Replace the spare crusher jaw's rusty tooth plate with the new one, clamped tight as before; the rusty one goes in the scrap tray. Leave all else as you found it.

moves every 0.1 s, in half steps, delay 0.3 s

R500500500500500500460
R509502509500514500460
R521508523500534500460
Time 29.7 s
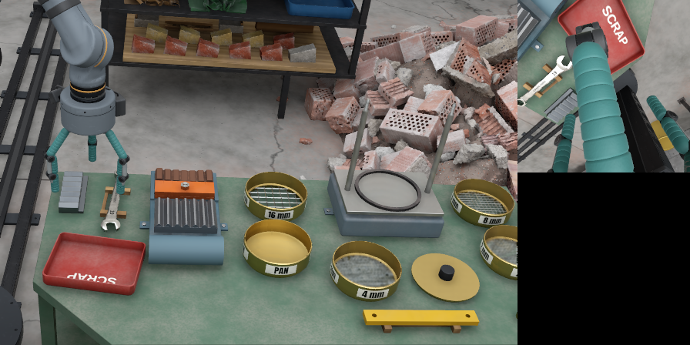C535 R442721547501600499510499400128e402608566

R537514541500560500460
R551520555500584500460
R560522565500598500460
R563524569500602500460
R563524569498606500460
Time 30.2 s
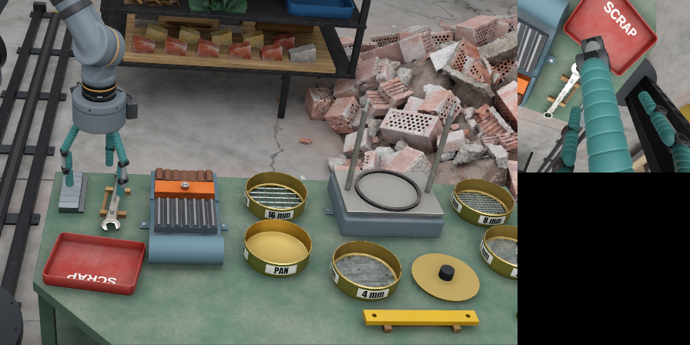C535 R451725557501600500458500409091e409610571

R561524569498606500460
R561524569498606500460
R563524569498606498468
R563524569498606498500
R563522571500606498500
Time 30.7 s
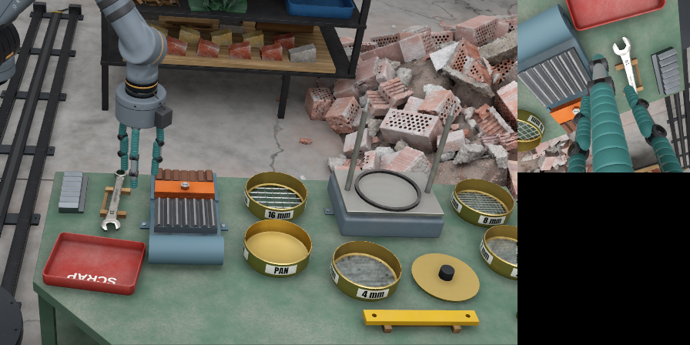C535 R466731574499600500403499477050e425617585

R562522567500600498500
R556524562498594498500
R542526546498574500500
R526528528500546498500
R513522510500522498500
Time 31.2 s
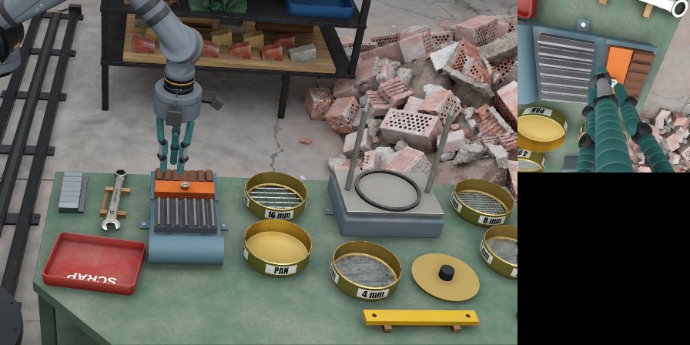C535 R483737592499600500425500566028e437628598

R504510503
hold
hold
R500502500
R503520505
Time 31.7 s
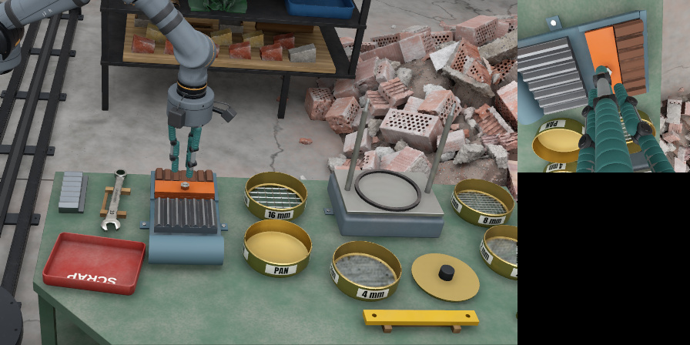C535 R487742596500600500441500581028e440633601

R505540509
R505544507
R504540503
R500532500
R500526502
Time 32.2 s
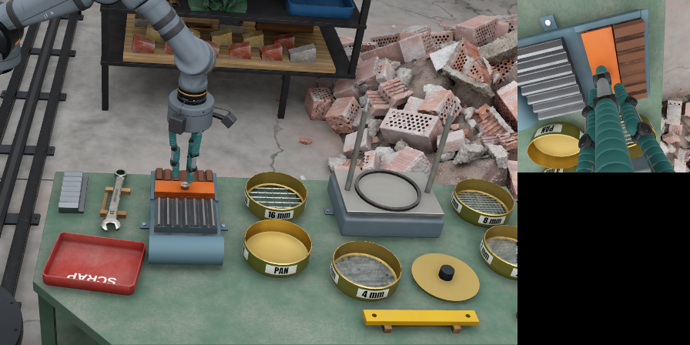C535 R488749597499600500441500581028e443637602

R500516502
hold
hold
R500498498500502500483
hold
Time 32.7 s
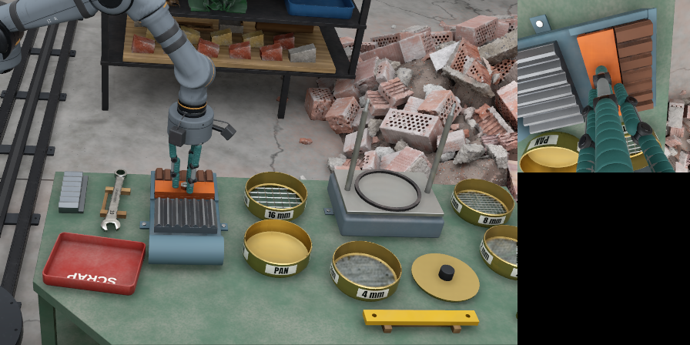C535 R488755598500600500441500581028e445641602

R500500500500500500500
hold
hold
hold
hold
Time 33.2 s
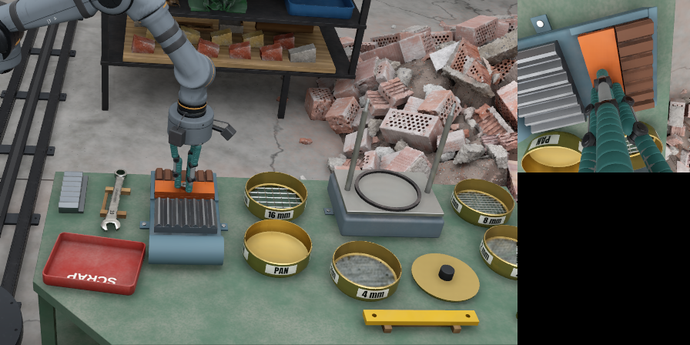C535 R488755597500600500442500581018e445641602

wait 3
R500500502500484500500
R500500502500466500500
R500500502500450500500
R500500502502436500500
R500500502502416500500
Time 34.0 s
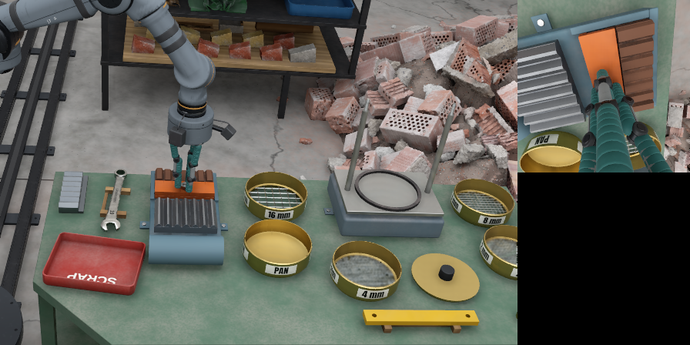C535 R488755597500600500436500576018e445641602

R500500502502398500500
R500500502502388500500
R500500502502386500500
R500500502502386500500
R500500500502386500500
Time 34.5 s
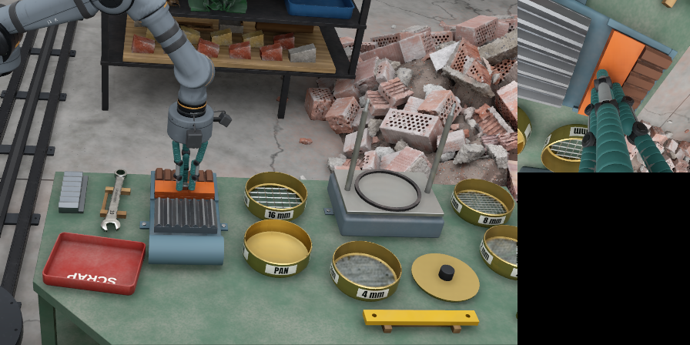C535 R488754597500600499401500511018e445640600

R500500500502386500500
R500500500502386500500
R500500502502388502500
R500500502502388502500
R500500500502386500500
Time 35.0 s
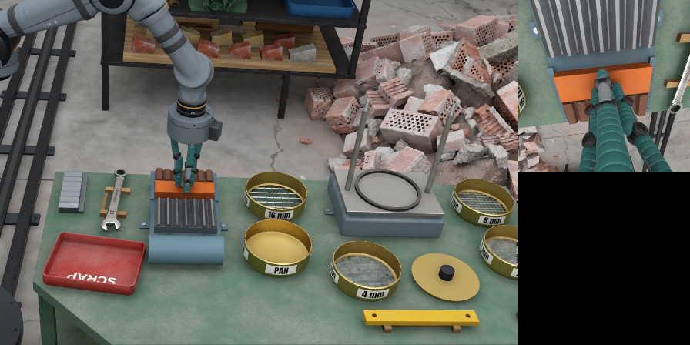C535 R488754597501600499444500417017e445640598

R498500500502386500500
R498500500502386500500
R500500500502386500500
R500500500500388500500
R500500500500386500500
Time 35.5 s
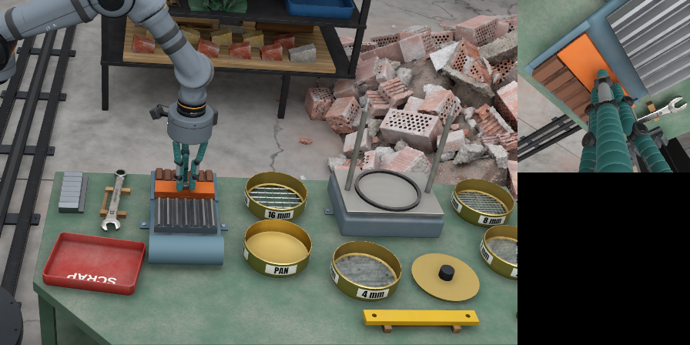C535 R488754597500600500546500411017e445640596

R500500500500386500500
R498500500502386500500
R498500500502388500500
R498500500500388500500
R498500500500386500500
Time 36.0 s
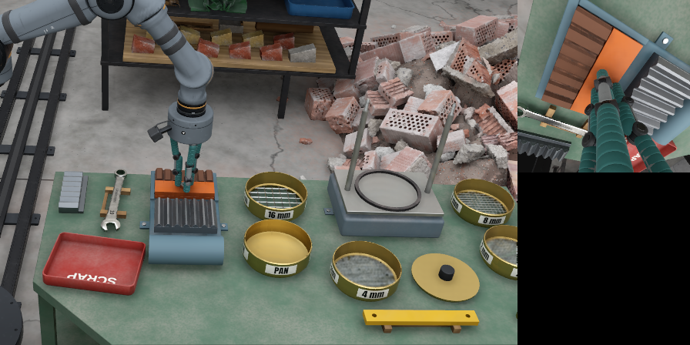C535 R488754597500600500600500499017e444641594

R498500500500394500510
R498500500500434500508
R500500500500476500500
hold
R500500500500508500500
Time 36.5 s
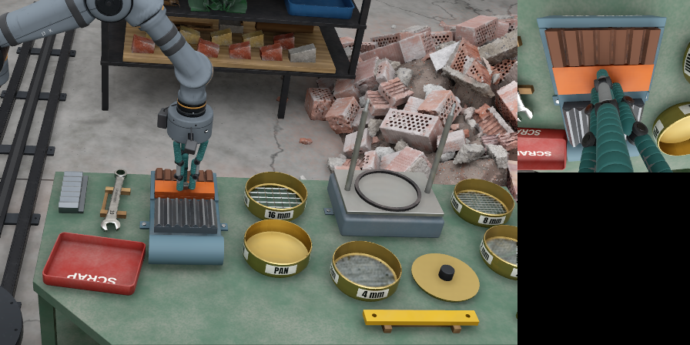C535 R488754597500600500555500584020e444641593

R500500500500550500500
R500500500500594500500
R500500500500612500500
R500500500498614500500
R502498500498614500500
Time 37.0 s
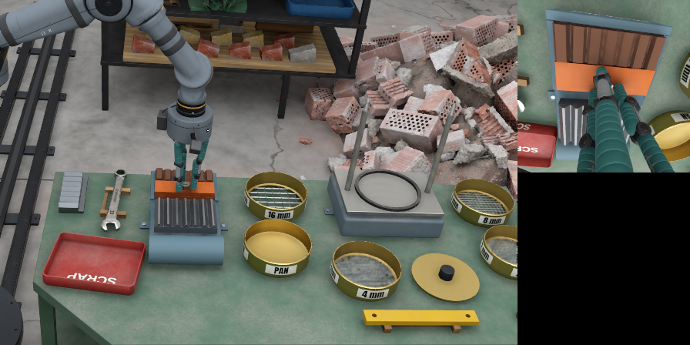C535 R488754597500600500571500570026e444641594

R502500500500616500500
R500500500500614500500
R498500500500614502500
R500500500498614500500
R500500500498616500500
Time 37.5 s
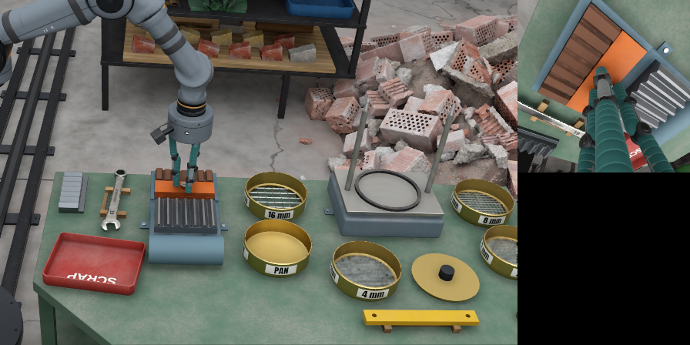C535 R488754597500600500595500469026e445640595

R500500502500616500500
R500500500500614500500
R500500500498614500500
R500500500498616500500
R500500500498614500500
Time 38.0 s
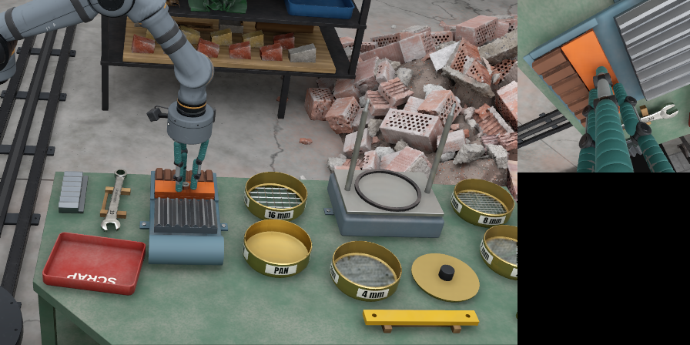C535 R488754598500600500517500401026e445640597

R500500500500616500500
R500500500500616500500
R500500500498614500500
R500500502498614500500
R500500502498616500500
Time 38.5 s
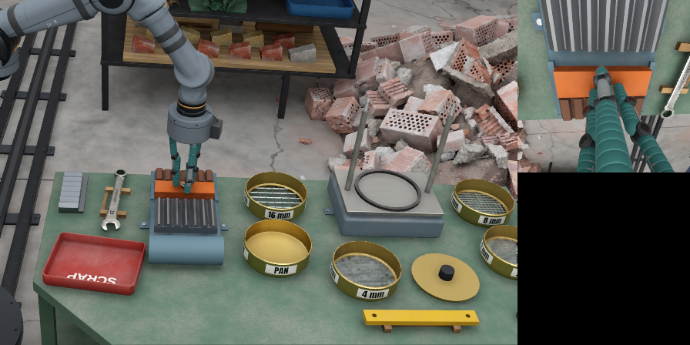C535 R488754597500600500420500440026e445640599

R500500500498614500500
R500500500500614500500
R500500500500614500500e500502500
R500500500498606502500
R500500498498566502500
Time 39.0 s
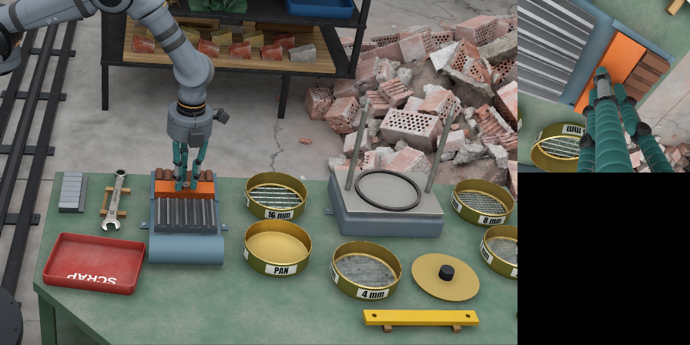C535 R488754598500600500409500542026e445640601

R502500502500524500500
R500500500
hold
R500500500500498500488
hold
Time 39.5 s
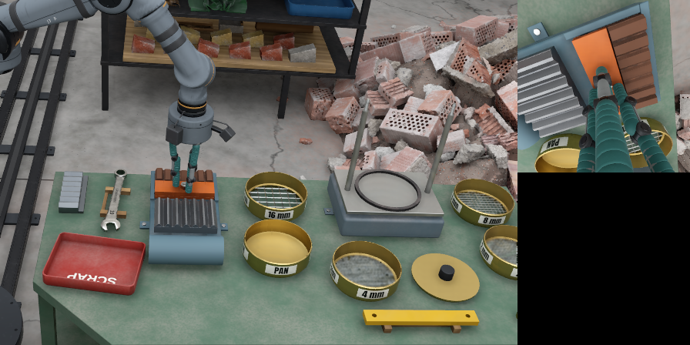C535 R488754598500600500452500588026e445641602

hold
hold
hold
R500500502500500500493
R500500502500492500500
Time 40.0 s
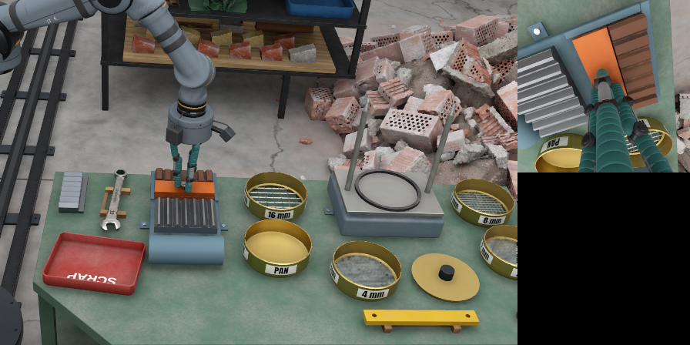C535 R488754597500600500451500587019e445641602

R500500502500452500500
R500500502500408500500
R500500502502386500500
R500500502502384500500
R500500502502386500500
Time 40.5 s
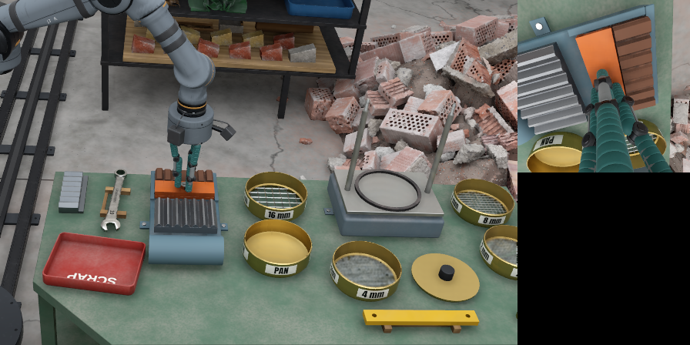C535 R488754597500600499431500573018e445640601

R500500502502384500500
R500500502502384500500
R500500500502384500500
R500500500502384500500
R500500500502384500500
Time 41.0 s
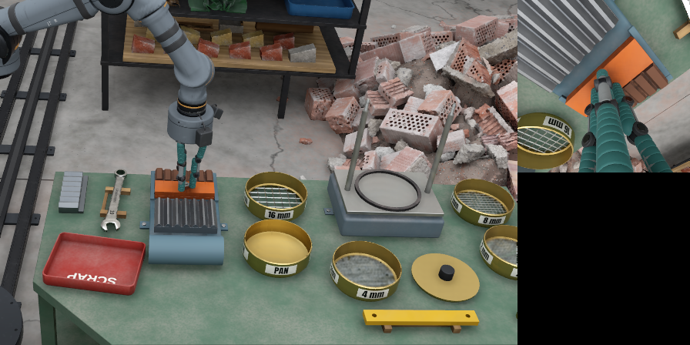C535 R488754597500600499404500472018e445640599

R500500502502384500500
R500500502502384500500
R500500500502386502500
R500500500500386502500
R498500500500384500500
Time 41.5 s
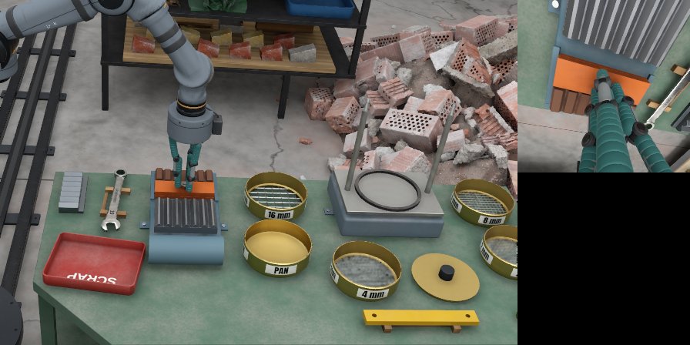C535 R488754597501600500482500402018e445640597

R498500500502382500500
R498500500502384500500
R500500500502384500500
R500500500500386500500
R498500500500386500500
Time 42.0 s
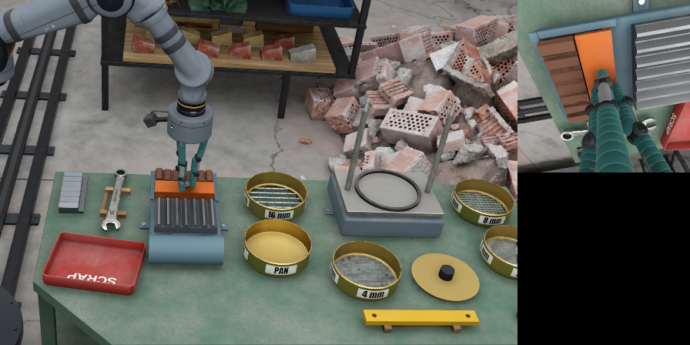C535 R488754597500600500579500439018e445640595

R498500500500384500500
R498500500502384500500
R498500500502384500500
R498500500500392500510
R498500500500434500508
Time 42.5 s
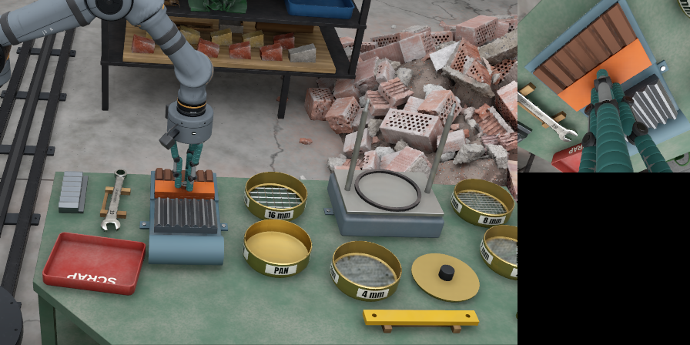C535 R488754597500600500590500543018e444641594

R498500500500478500500
R502500500
R502500500500508500500
R502500500500548500500
R500500500498592500500
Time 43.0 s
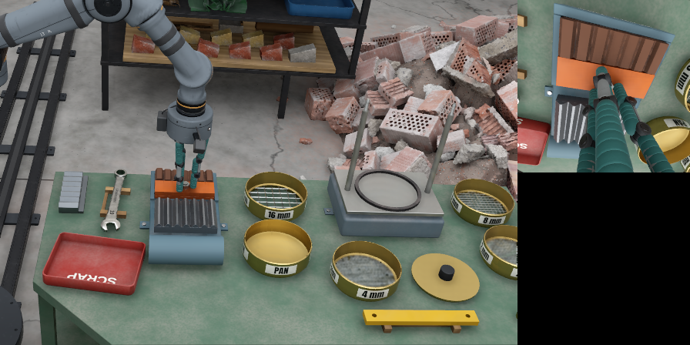C535 R488754597500600500548500588026e444641593

R500500500498612500500
R500500500500616500500
R500500500500614500500
R500500500498614500500
R500500500498616500500
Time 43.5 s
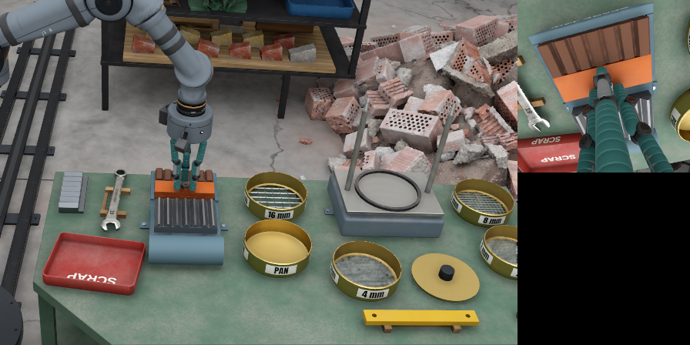C535 R488754597500600500593500537026e444641594

R500500500500614500500
R500500500500614500500
R500500500500616500500
R500500500498614500500
R500500500498614502500
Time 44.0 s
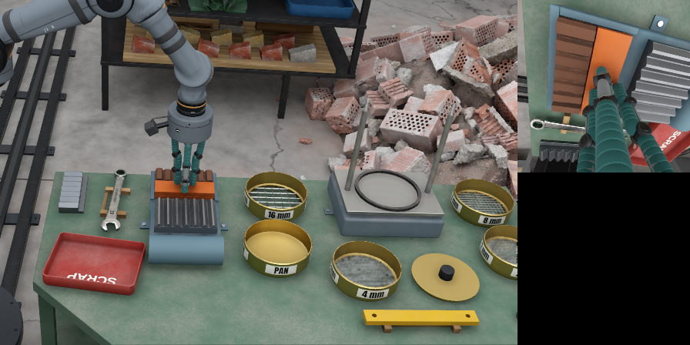C535 R488754597500600500576500435026e445640596

R500500500500614500500
R500500500500616500500
R500500500498616500500
R500500502498614500500
R500500502498614500500
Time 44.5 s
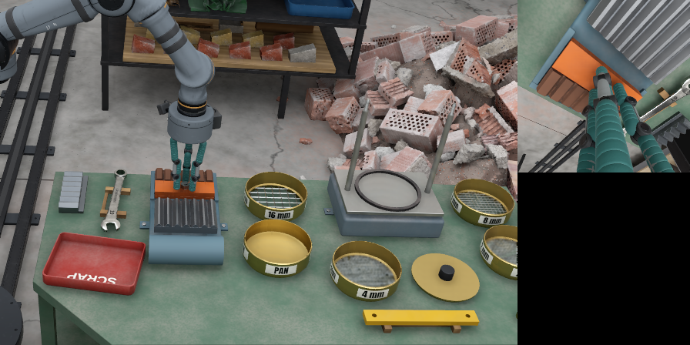C535 R488754597500600500478500403026e445640597

R500500500498616500500
R500500500498616500500
R500500500500614500500
R500500500500614500500
R500500500498614500500
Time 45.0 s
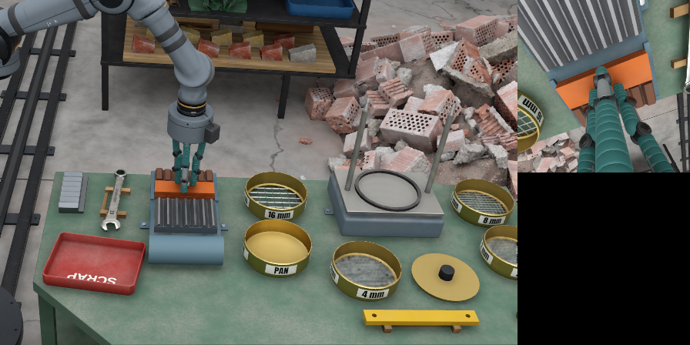C535 R488754597500600500403500475026e445640600

R500500500498614500500
R500500500498606500500
R500500500498568502500
hold
R502500500500502500500
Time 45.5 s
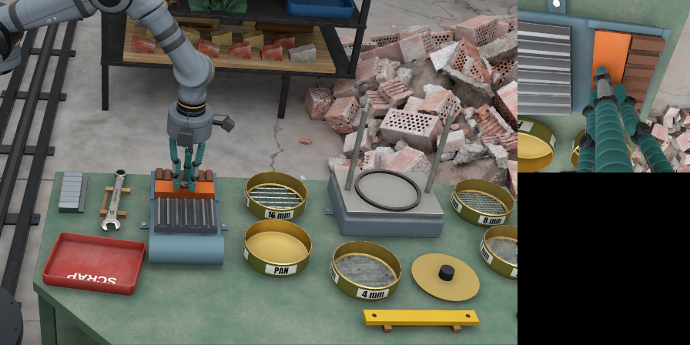C535 R488754597500600500432500574026e444640602

hold
hold
R500500500500500500488
hold
hold
hold
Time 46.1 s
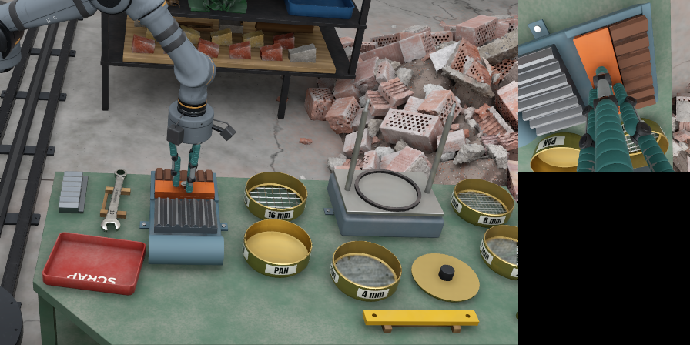C535 R488754598500600500448500585026e444641602

hold
hold
R500498502500492500493
R500498502500452500504
R500498502502408500500
